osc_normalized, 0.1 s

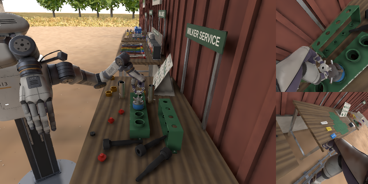R 508 91 329, 0 0 -100, 100 0 0, 96, tips 15 -12 123, 21 106 124, 4 106 125, -13 107 122, -28 104 102. L 210 617 175, 0 0 -100, -69 -72 0, 11, tips 15 -29 124, 16 -65 125, 7 -45 63, -10 -42 56, -22 -42 51. Base. Camera 1042 86 641, -76 48 -43, 53 85 1

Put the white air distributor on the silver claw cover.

[0.000, 0.000, 0.000, 0.000, 0.000, 0.000, -1.00, 0.000, 0.000, 0.000, 0.000, 0.000, 0.000, 0.000, 0.000, 0.000, 0.000, 0.000, 0.000, 0.000, 0.000, 0.000, 0.000, -0.005, -0.024, 0.014, -0.002, -0.001, 1.00, 0.000, 0.000, 0.000, 0.000, 0.000, 0.000, 0.000, 0.000, 0.000, 0.000, 0.000, 0.000, 0.000, 0.000, 0.000, 0.000, 0.000, 0.000]
